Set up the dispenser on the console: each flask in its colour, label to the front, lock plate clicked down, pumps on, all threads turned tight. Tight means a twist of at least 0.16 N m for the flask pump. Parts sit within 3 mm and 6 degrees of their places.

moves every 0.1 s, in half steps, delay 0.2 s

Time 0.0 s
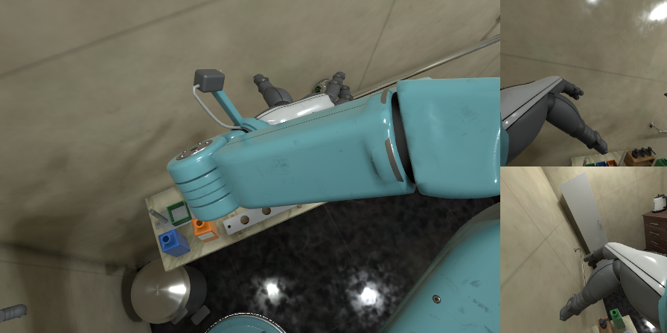C565 R511588327503542591600505495096t515488623i521606624m504606625e540532269 L409594262564550558550529419096t515512623i521394624m504394625e382643183

hold
B500497499
B500489497
B499479493
B499469490
B498459487
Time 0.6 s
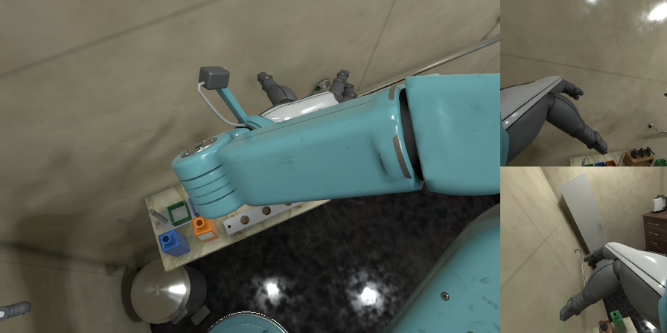C565 R515588329504542591600505494096t515488623i521606624m504606625e545532271 L413594265565550557550529418096t515512623i521394624m504394625e386643186

B498451485
B497445483
B497440481
B497436479
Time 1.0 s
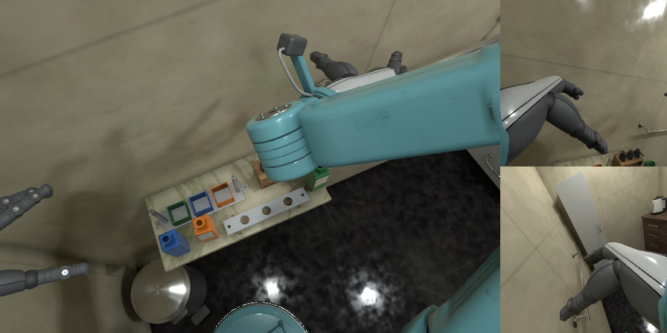C565 R540588338508542590599505489096t515488623i521606624m504606625e567532279 L435594279567550554546529416096t515512623i521394624m504394625e404643202

B497435479
B497435479
B497436480
B497439481
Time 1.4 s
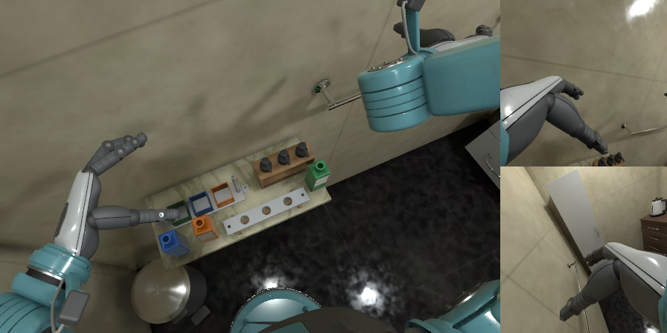C565 R574588350513542590598505483096t515488623i521606624m504606625e597532288 L466594297571550550540529413096t515512623i521394624m504394625e430643222

B497444482
B497451484
B498459486
B499467489
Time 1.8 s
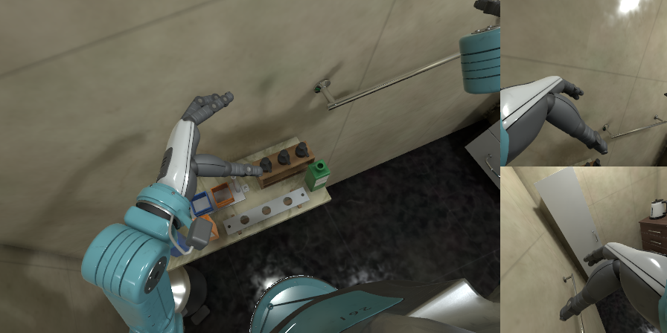C565 R605588357518542589597505477096t515488623i521606624m504606625e624532295 L494594311573551545535529411096t515512623i521394624m504394625e453643238

B499476492
B500487496
hold
hold
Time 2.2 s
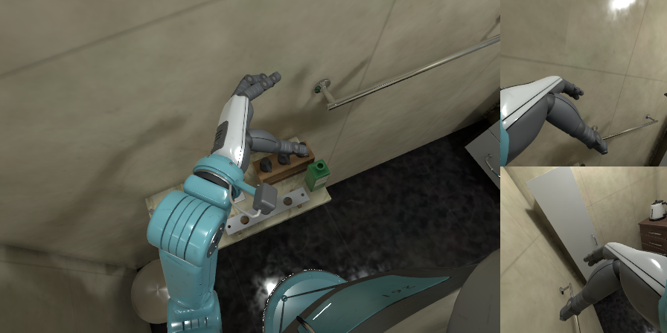C565 R619589360521542588597505475096t515488623i521606624m504606625e636532297 L507594317574551544533529410096t515512623i521394624m504394625e464643245

hold
hold
hold
hold
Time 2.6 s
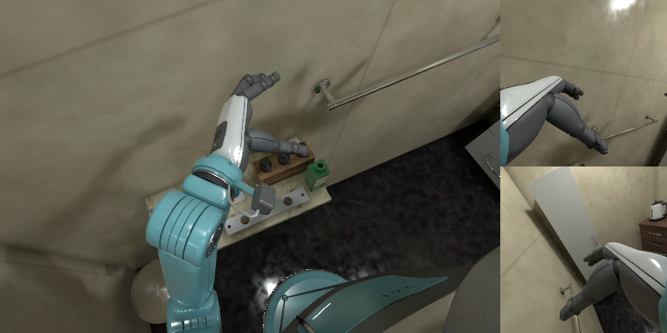C565 R618588360521542588597505475096t515488623i521606624m504606625e636532297 L506594317575550544533529410096t515512623i521394624m504394625e464643245

hold
hold
hold
hold
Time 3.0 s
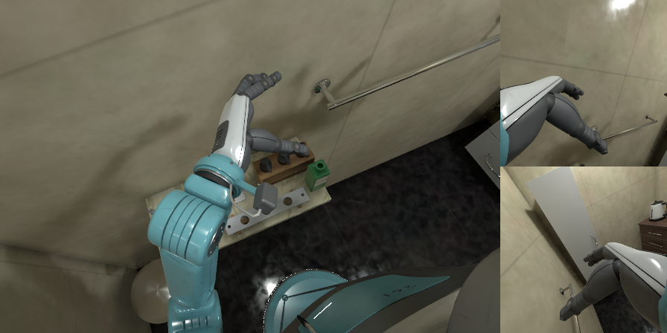C565 R618588360521542588597505475096t515488623i521606624m504606625e636532297 L506594317575550544533529410096t515512623i521394624m504394625e464643245

R500508500e499508502 L500508500e494508499
R499524502e501526503 L499526502e487522501
R499542502e502542505 L499542502e484538502
R499550502e502550505 L499548502e487544501
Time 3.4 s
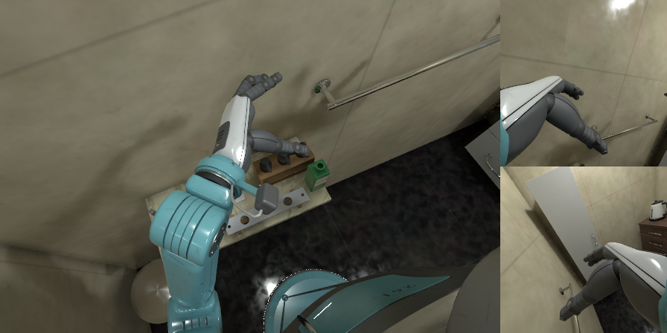C565 R618592360521542588597505475096t515488623i521606624m504606625e636534298 L506598317574551544533529410096t515512623i521394624m504394625e462645244

R500546500e504548506 L500546500e487544501
R501536498e504544500 L501536498e486538507
R501522498e506530496 L501520498e488524512
R501506498e503514497 Le492508508
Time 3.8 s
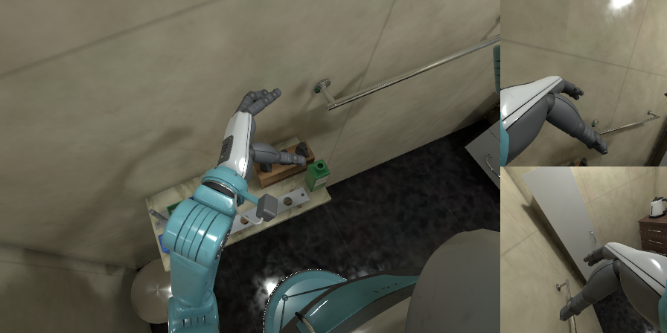C565 R618600360521542588597505475096t515488623i521606624m504606625e637545299 L506606317574550544533529410096t515512623i521394624m504394625e460655245

hold
hold
hold
hold
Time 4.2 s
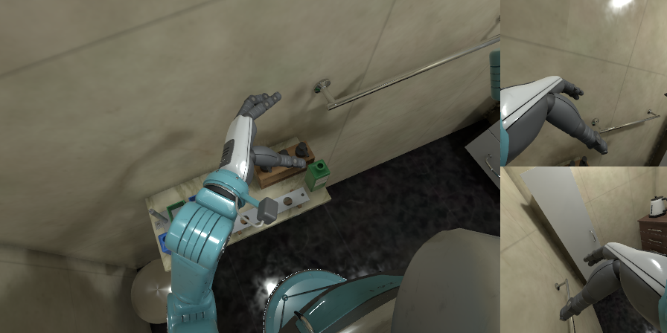C565 R618601360521542588597505475096t515488623i521606624m504606625e637546298 L506607317575550544533529410096t515512623i521394624m504394625e459655246

R489528500488490517500t500505501i500495501m500494500 L477522512503500512500t500495501i500505501m500506500e466496478
R477554497476480535500t500511501i500489501m500489500 L452544525508500526500t500489501i500511501m500511500e446496459
R467566492467474544500t500511501i500488501m500488500 L432560529510500531500t500489501i500512501m500512500
R457566488461472548500t500512500i500488500m500488500 L424566528510500531500t500488500i500512500m500512500
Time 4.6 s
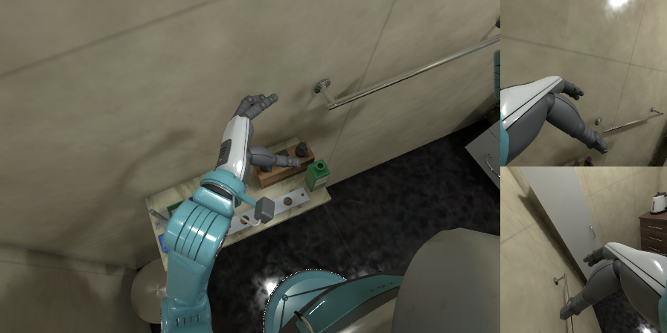C565 R616607360509551585597515481093t515493624i521600626m504601625e643550296 L501612320570556545530534411092t515507624i521400626m504399625e453655242

R446552478454472550500t500505501i500498500m500498500 L419570521511500525500t500495501i500502500m500502500
R436530467448476547500t501520500i500488500m500494500 L416572511511500516500t500480500i500512500m500507500
R432514461447484546500t500503500i500497500m500496500 L412572491505500502500t500497500i500503500m500504500
R432508461445490545500t500512499i500492500m500495499 L412570476502502490500t500488499i500508500m500505499
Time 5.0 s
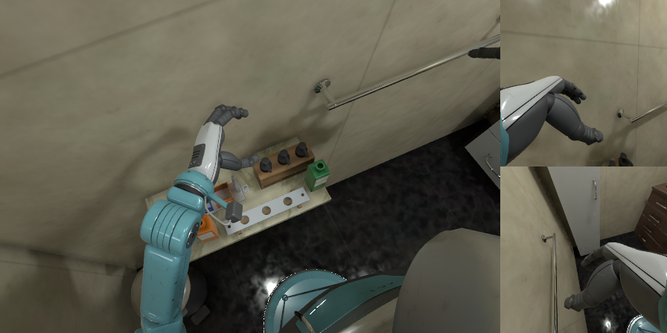C565 R603619354472573563589544489070t515506625i521589626m504592625e654562292 L484627324559563550523546414069t515494625i521411626m504408625e443656227

R437506463446498548500t499494499i500503500m500499500 L414566462498504479500t500506499i500497500m500501500
R444508468447506551500 L416560447495506472500
R450510475449512552500t500493500 L418554437492506468500e484484412
R454514481449516552500 L421548432490506467500e501494428
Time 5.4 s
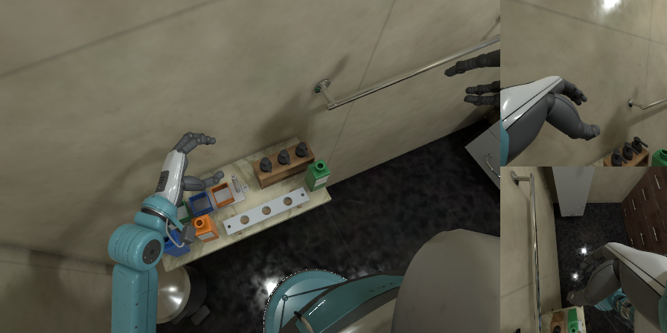C565 R588620345443576533569565469063t515509624i521586626m504588625e655568296 L465640316568556547526542413062t515491624i521414626m504413625e436653206

R459518488450518552500 L425544427488508468500
R465522491453520551500 L427540424487508470500
R468524494453524551500 L430538421484506477500
R469528495451526551500 L430536421483506484500
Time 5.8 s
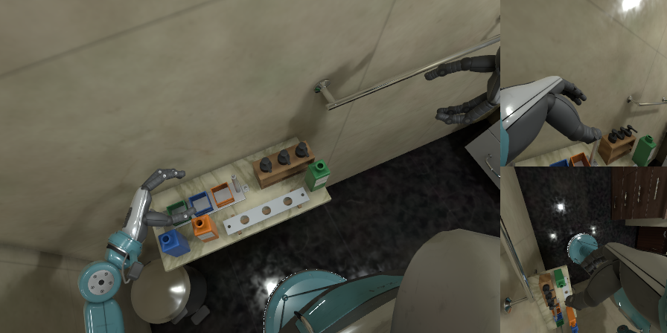C565 R577623341418555516532567433067t515506624i521587626m504588625e657581299 L447651299582541540531527409066t515493624i521413626m504413625e437651192

R470530498452526549500 L429534423481506494500
R470532498452526549500 L427532424478504501500
R473534501453526547500e494614480 L425530427475502513500
R475538502451528546500e490598474 L424530429475500522500
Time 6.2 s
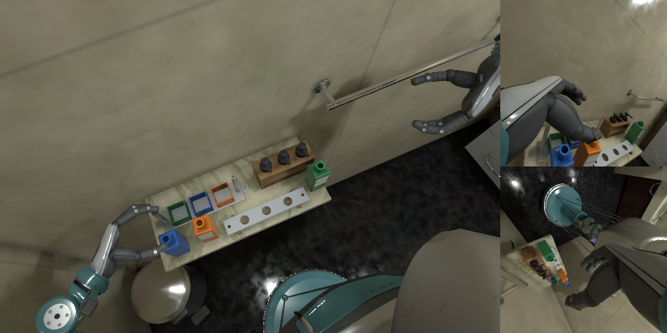C565 R571628341407531518499548412067t515506624i521587626m504588625e658605298 L433657284584542533530514406066t515493624i521413626m504413625e434646184

R477540503448528543500 L423530433475498532500
R479542502447528540500 L425528438474496539500
R481544503446530537500 L433522448477496538500
R481548503444532532500 L448518459482496531500
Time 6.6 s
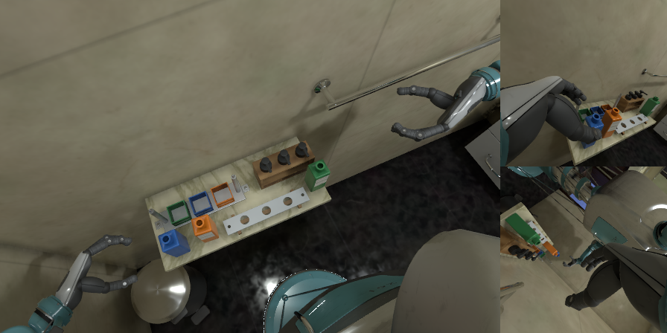C565 R566636342406507532467501405067t515506624i521587626m504588625e655625292 L414665268570568524530502405066t515493624i521413626m504413625e429636177

R485552500440532521500 L470512478489498519500
R488556497438532512500 L490504493
R490560493439534499500
R491560490440536487500
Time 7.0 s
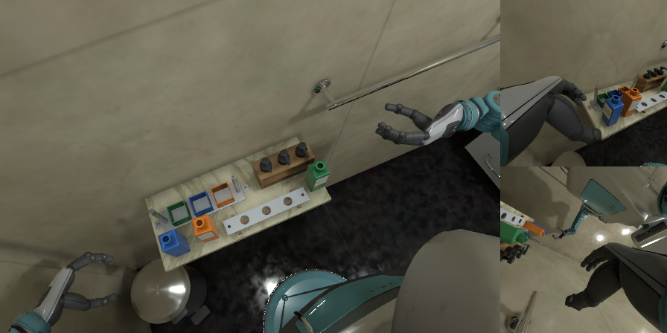C565 R563646343413510549451461422067t515506624i521587626m504588625e653637281 L408667264561577520532500405066t515493624i521413626m504413625e428631174

R492556488443536475500
R492554488447536466500
R489552486446536463500
R486546487447536466500
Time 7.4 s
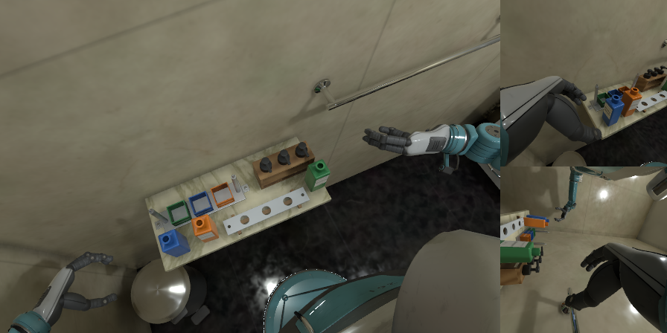C565 R562662341436551558424446464067t515506624i521587626m504588625e659630276 L408667264561577520531500405066t515493624i521413626m504413625e428631174

R485536489456532472500
R485528493463526479500
R486522496465522485500
R486518496466522487500
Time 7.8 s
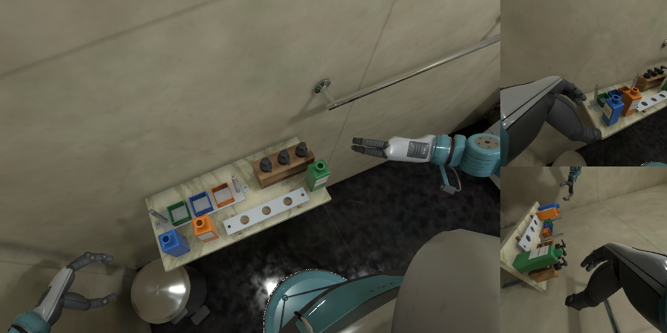C565 R559670338460578548411455499067t515506624i521587626m504588625e661616288 L408667264561577520531500405066t515493624i521413626m504413625e428631174

R488516497465522489500e483488538
R488514497465520491500
R484514493459520493500
R476510494449524497500
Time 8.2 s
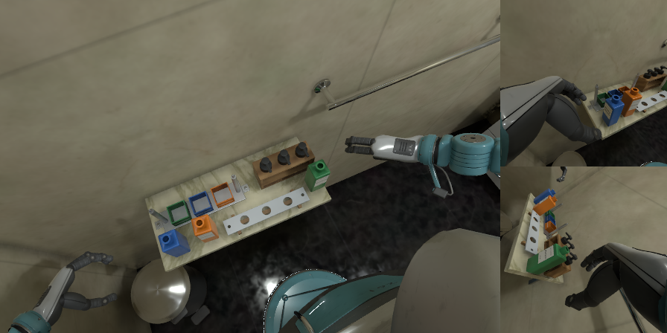C565 R558674337472590533409464521067t515506624i521587626m504588625e657612297 L408667264561577520531500405066t515493624i521413626m504413625e428631174

R470504493438528501500
R469496495431526507500
R469486495432522511500
R470476498432520516500
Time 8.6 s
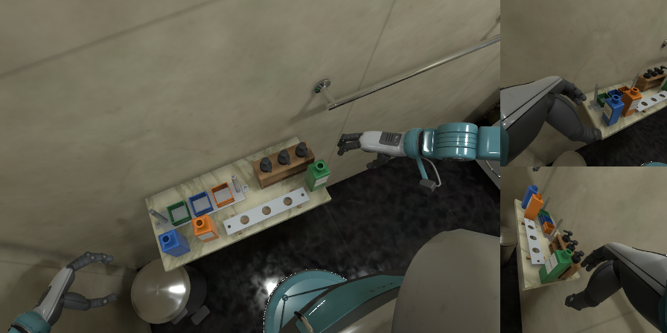C565 R552675334475597498416479550067t515506624i521587626m504588625e652617303 L408667264561577520531500405066t515493624i521413626m504413625e428631174

R470470498435516519500
R475470498445512519500
R481474498459508514500
R492484499477506507500
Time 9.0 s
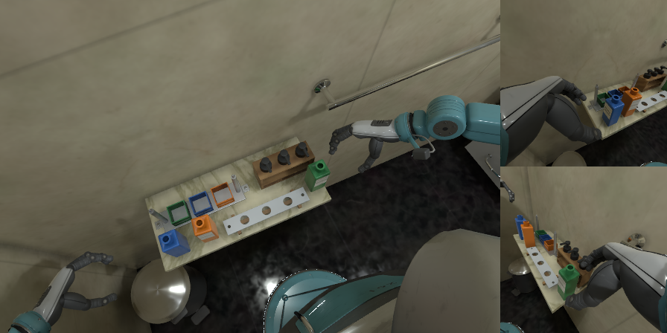C565 R546669332461583459424496565067t515506624i521587626m504588625e648620307 L408667264561577520531500405066t515493624i521413626m504413625e428631174

hold
R500500500499500502500
hold
hold
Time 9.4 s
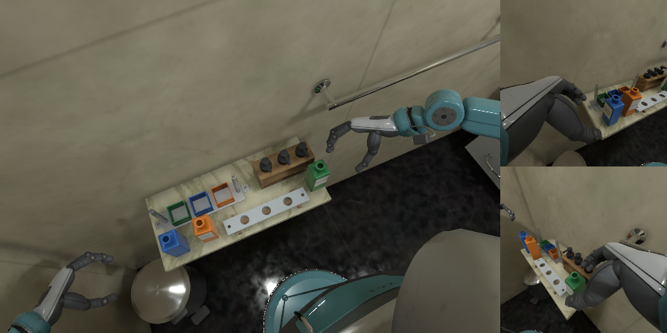C565 R544667332457577452426500567067t515506624i521587626m504588625e647620307 L408667264561577520531500405066t515493624i521413626m504413625e428631174

L522506519
L544512539e498502505
L561516555502502501500
L569518561
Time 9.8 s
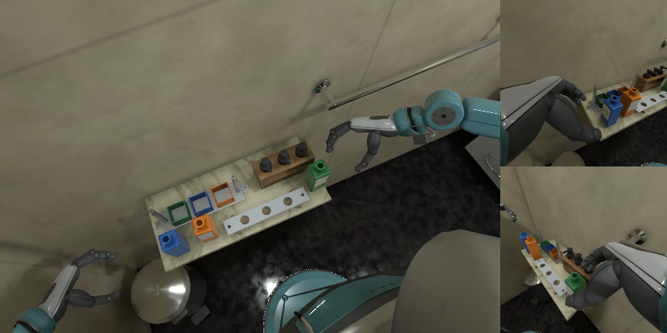C565 R544667332457576452425500567067t515506624i521587626m504588625e647621307 L413668268561577520531499405066t515493624i521413626m504413625e428632175

L572518565
L572518565500502500500
L571518562
L566518558
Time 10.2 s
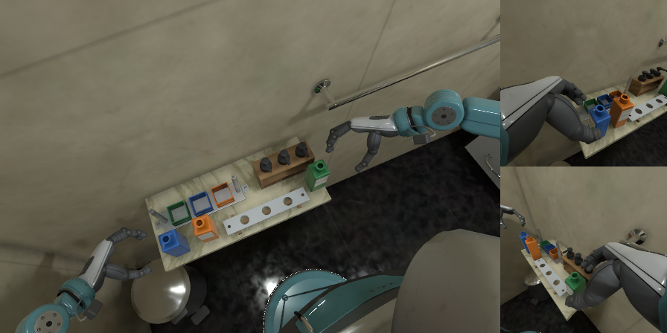C565 R544667332457576452425500567067t515506624i521587626m504588625e647620307 L428672281561577519530500405066t515493624i521413626m504413625e427635180

L555514549
L542510538
L523506521
L508502508
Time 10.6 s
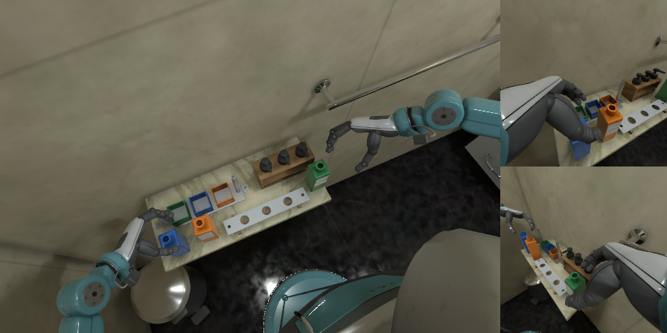C565 R544667332457576452425500567067t515506624i521587626m504588625e647620307 L441676292561577519529500404066t515493624i521413626m504413625e428641188

hold
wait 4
L499502497
hold
L498500499
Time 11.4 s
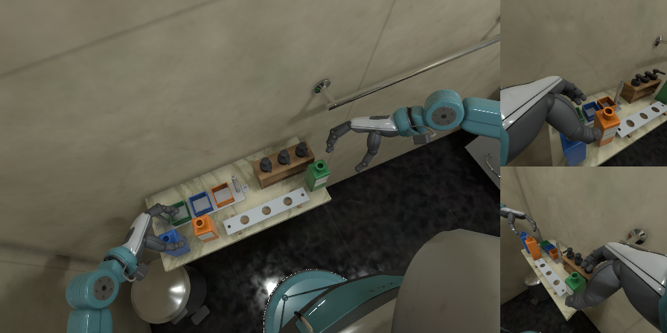C565 R544667332457576452425500567067t515506624i521587626m504588625e647620307 L441676293561577519530500404066t515493624i521413626m504413625e428641189

hold
L504504502
L521524507
L539546511
L546554514
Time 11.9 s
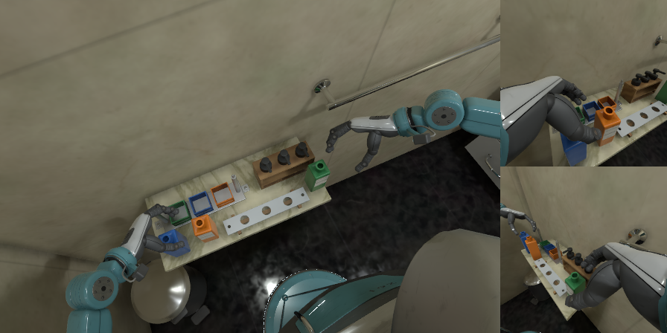C565 R544667332457576452425500567067t515506624i521587626m504588625e647620307 L441677293561577519530500404066t515493624i521413626m504413625e429642189

L543554512
L533542510
L524530506
L512514503
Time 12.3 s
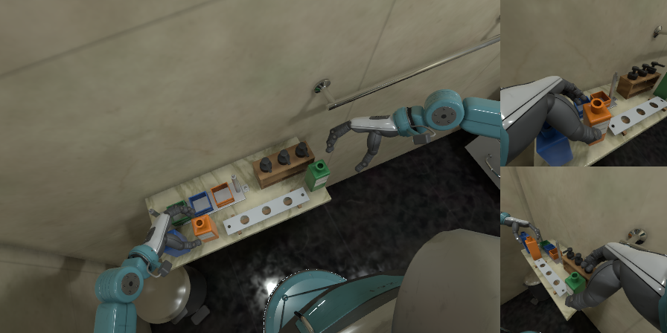C565 R544667332457576452425500567067t515506624i521587626m504588625e647621307 L451689296561577519530500404066t515493624i521413626m504413625e434649191

hold
L500500500
hold
Lt500496500i500501500m500503500
Lt500494500i500503500m500505500
Lt500494500m500505500
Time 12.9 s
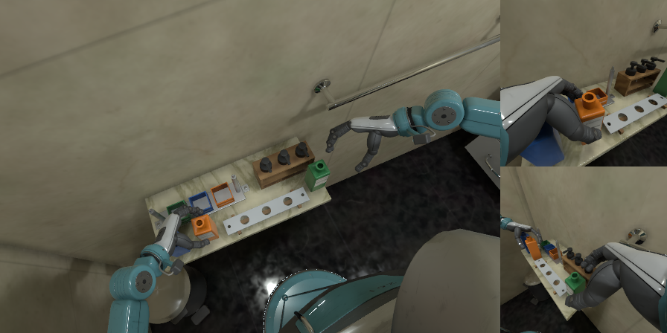C565 R544667332457576452425500567067t515506624i521587626m504588625e647620307 L453690296561577519530500404063t515492624i521413626m504414625e435650192

Lt500495500i500504500m500505500
Lt500495500i500504500m500505500
Li500504500m500505500
Lt500496500i500504500m500505500
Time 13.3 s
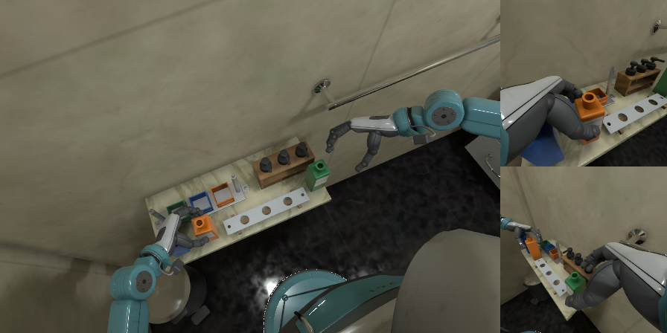C565 R544667332457576452425500567067t515506624i521587626m504588625e647620307 L453690296561577519530500404053t515486624i521417626m504420625e435650192

Lt500497500i500505500m500505500
Lt500497500i500505500m500505500
Lt500501500i500505500m500501500
Li500506499
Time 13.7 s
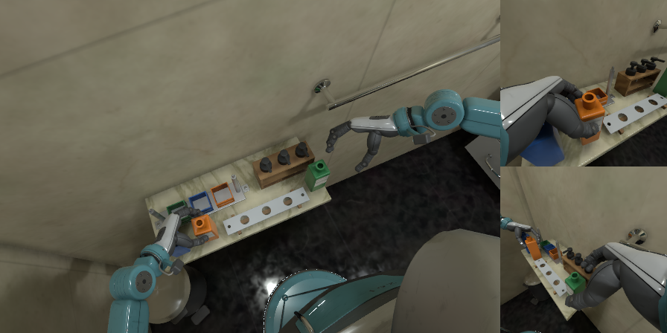C565 R544667332457576452425500567067t515506624i521587626m504588625e647620307 L453690296561577519530500404044t515483624i521423626m504425626e435650192

Li500506499m500499499
Lt500494499i500503499m500503499
Lt501484498i500507499m500506499
Lt501475495i500513497m500508498
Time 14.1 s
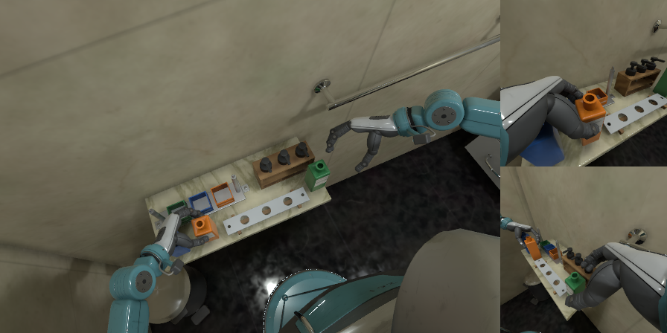C565 R544667332457576452425500567067t515506624i521587626m504588625e647620307 L453690296561577519530500404044t515485624i521427625m504425625e435650192

Lt502476495i499515497m500508498
L500496500t501476495i499516497m500509498
L500480500
L501458503
L503432512
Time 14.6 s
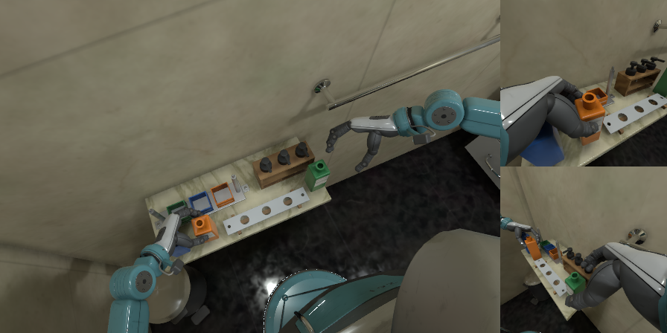C565 R544667332457576452425500567067t515506624i521587626m504588625e647621307 L453689296561577519530500404040t515482624i521427625m504426625e435650191

L507420527500498500500
L518440558500494500500
L530474586500492500500
L533494593500492500500
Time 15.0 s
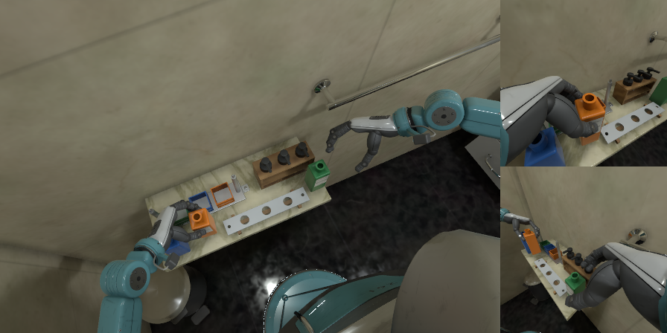C565 R544667332457576452425500567067t515506624i521587626m504588625e647620307 L454676300561577520531500405040t514482624i521427626m504426625e432649198

L530498586502492501500
L522506564502492501500
L515512544
L508510521
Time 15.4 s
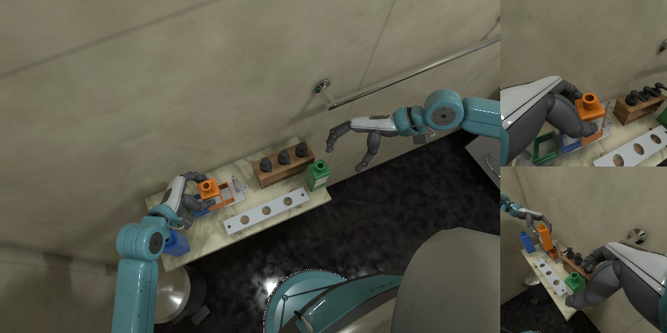C565 R544667332457576452425500567067t515506624i521587626m504588625e647620307 L461675320559577523537500407040t514482624i521427626m504426625e438654215

L504502506500498500500t503476494m500509497
hold
hold
L498510499501498498500
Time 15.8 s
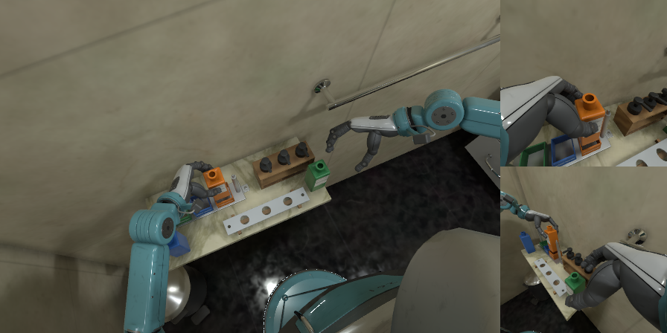C565 R544667332457576452425500567067t515506624i521587626m504588625e647620307 L462677323559577524538500408040t515482624i521427626m504426625e440655217

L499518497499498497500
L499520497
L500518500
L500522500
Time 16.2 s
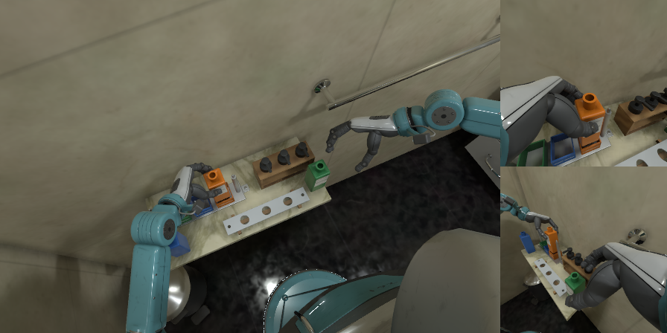C565 R544667332457576452425500567067t515506624i521587626m504588625e647620307 L462680323560576524539499408040t515482624i521427626m504426625e440656217

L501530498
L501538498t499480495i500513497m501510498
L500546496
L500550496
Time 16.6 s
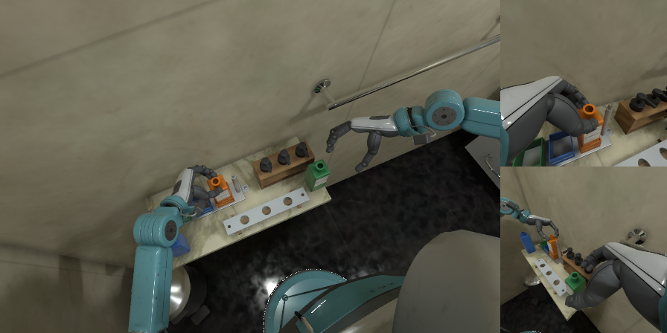C565 R545667332457576452425500567067t515506624i521587626m504588625e647620307 L462682323560576526539500408031t520477624i521433625m504428624e441656216

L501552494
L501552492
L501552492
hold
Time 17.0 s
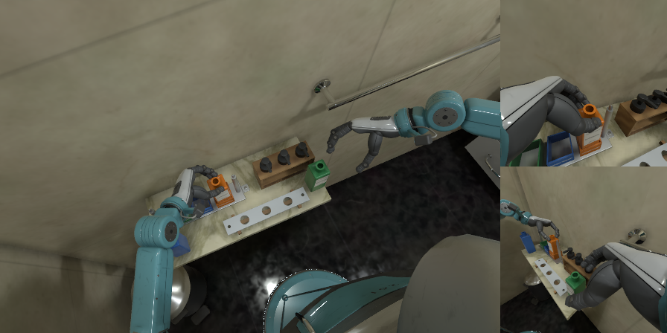C565 R545667331457576452425500567067t515506624i521587626m504588625e647621307 L462682324561574528539502408031t525478624i523435624m504430625e441657216

hold
L502536495t495480496i498508498m500506499
L501518498t493492499i499498500m500498500
L500506500t491506500i498487501m500490500
L498498499t491511500i499483501m500488500
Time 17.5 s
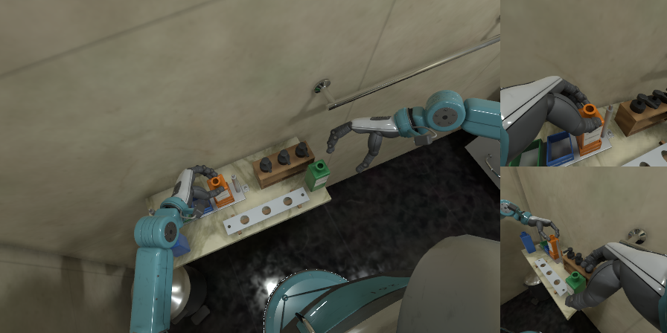C565 R545667332457576452425500567067t515506624i521587626m504588625e647621307 L462682324561575527539501408031t525478624i523435624m504430625e441657217

L498498499t490514500i499481501m500489500
L498498499t491512500i499492500m500495500
Lt492509499
Lt498502500i500501500
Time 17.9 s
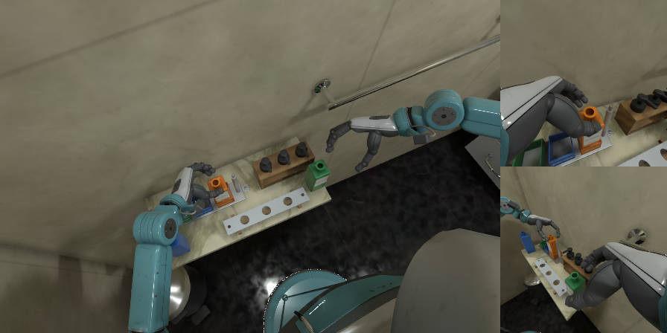C565 R544667332457576452425500567067t515506624i521587626m504588625e647621307 L462682324560576524539499408058t515489624i521416625m504417625e441656217

Lt502498500
L509486500500504504500t503501500i500496500m500496500
L523460497500512509500t502502500
L547450493500526520500
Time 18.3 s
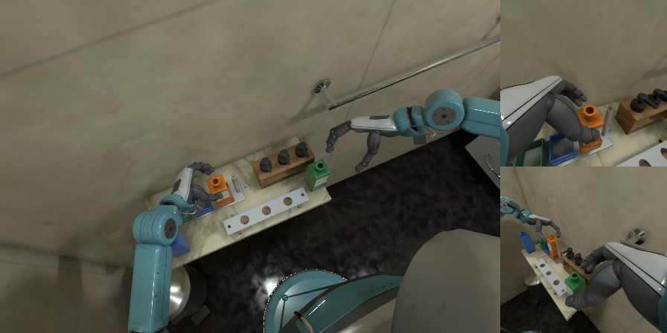C565 R544667332457576452425500567067t515506624i521587626m504588625e647620307 L462681323560577524539499408060t514491624i521417625m504417625e441656217

L576464488500540530500
L594476485499550537500
L600480483500552539500
L598484487503552538500
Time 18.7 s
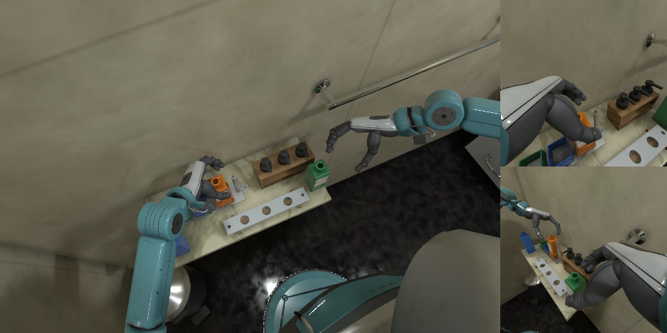C565 R544667332457576452425500567067t515506624i521587626m504588625e647620307 L474673321549586512517504402066t515493624i521412625m504413625e439653224

L596488490505552537500
L596494495510552537500
L594498500514552537500
L591502503518552534500
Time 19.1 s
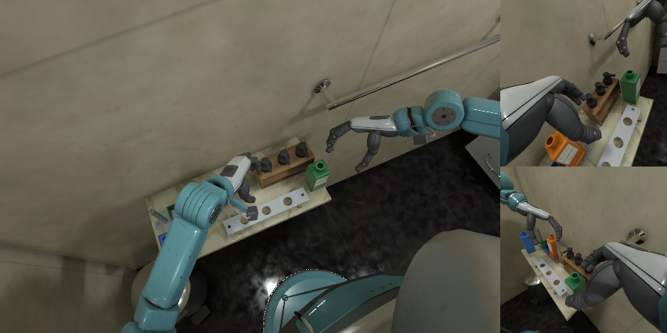C565 R544667332457576452425500567067t515506624i521587626m504588625e647620307 L493670318525597501477506403066t515494624i521412625m504413625e442650237

L587506506518552532500
L586510508521552531500
L585512511523552532500
L582514512524552530500
